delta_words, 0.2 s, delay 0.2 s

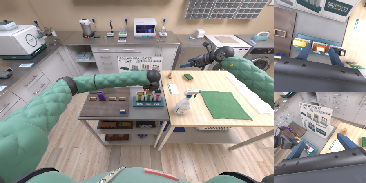R 342 410 633, -58 60 55, 72 6 69, 110. L 95 598 559, 0 93 37, 100 0 0, 60. Base. Camera 1672, 0 74 67, 100 0 0

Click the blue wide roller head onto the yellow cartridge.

R right 0 L left 46 up 25 near 27 tipaway 0 open 9 B500500500
